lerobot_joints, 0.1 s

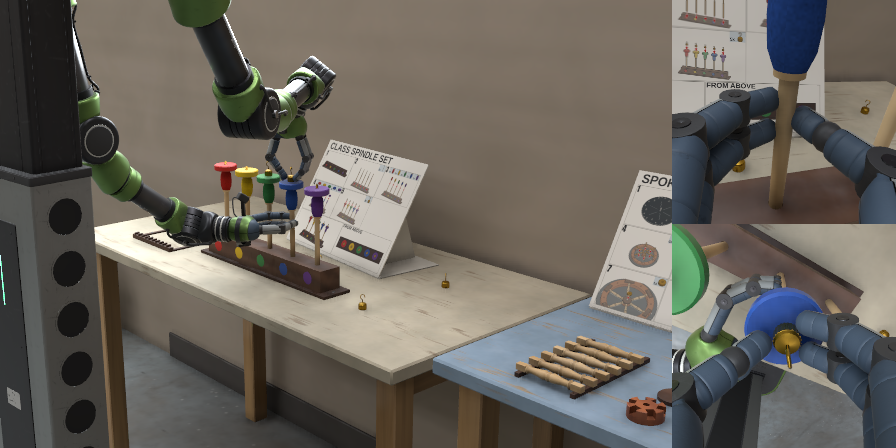R joints -23 32 70 38 -103 93, 584 54 262, 2 -4 -100, 47 -88 4, 16, tips 0 -17 144, 12 16 146, -12 17 147. L joints -4 5 48 111 -65 -43, 579 55 145, 93 -36 1, -36 -93 0, 6, tips 0 13 145, 12 -11 146, -12 -11 147. Torso joints 773. Base. Camera -946 -1530 740, 70 66 -26, 68 -73 0
{"right_j1.pos": -22.6, "right_j2.pos": 32.0, "right_j3.pos": 69.8, "right_j4.pos": 38.5, "right_j5.pos": -102.5, "right_j6.pos": 92.8, "right_grip.pos": 13, "right_thumb_x.pos": 0.0, "right_thumb_y.pos": -16.8, "right_thumb_z.pos": 144.5, "right_index_x.pos": 11.5, "right_index_y.pos": 16.2, "right_index_z.pos": 146.0, "right_middle_x.pos": -11.5, "right_middle_y.pos": 16.8, "right_middle_z.pos": 146.6, "left_j1.pos": -3.6, "left_j2.pos": 4.6, "left_j3.pos": 47.6, "left_j4.pos": 111.5, "left_j5.pos": -65.1, "left_j6.pos": -43.2, "left_grip.pos": 5, "left_thumb_x.pos": 0.0, "left_thumb_y.pos": 12.7, "left_thumb_z.pos": 144.6, "left_index_x.pos": 11.5, "left_index_y.pos": -10.8, "left_index_z.pos": 146.1, "left_middle_x.pos": -11.5, "left_middle_y.pos": -10.8, "left_middle_z.pos": 146.5, "t1.pos": 772.7, "forward.pos": 0.0, "left.pos": 0.0, "turn_left.pos": 0.0}

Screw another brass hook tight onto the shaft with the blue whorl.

{"right_j1.pos": -22.9, "right_j2.pos": 35.3, "right_j3.pos": 64.1, "right_j4.pos": 37.6, "right_j5.pos": -111.2, "right_j6.pos": 77.7, "right_grip.pos": 8, "right_thumb_x.pos": 0.0, "right_thumb_y.pos": -14.3, "right_thumb_z.pos": 145.5, "right_index_x.pos": 11.5, "right_index_y.pos": 12.3, "right_index_z.pos": 147.0, "right_middle_x.pos": -11.5, "right_middle_y.pos": 12.5, "right_middle_z.pos": 146.6, "left_j1.pos": -1.0, "left_j2.pos": 6.7, "left_j3.pos": 44.9, "left_j4.pos": 106.4, "left_j5.pos": -70.5, "left_j6.pos": -41.7, "left_grip.pos": 0, "left_thumb_x.pos": 0.0, "left_thumb_y.pos": 1.2, "left_thumb_z.pos": 139.9, "left_index_x.pos": 11.5, "left_index_y.pos": 0.1, "left_index_z.pos": 141.4, "left_middle_x.pos": -11.5, "left_middle_y.pos": -0.4, "left_middle_z.pos": 142.3, "t1.pos": 772.7, "forward.pos": -0.1, "left.pos": 0.0, "turn_left.pos": 0.0}
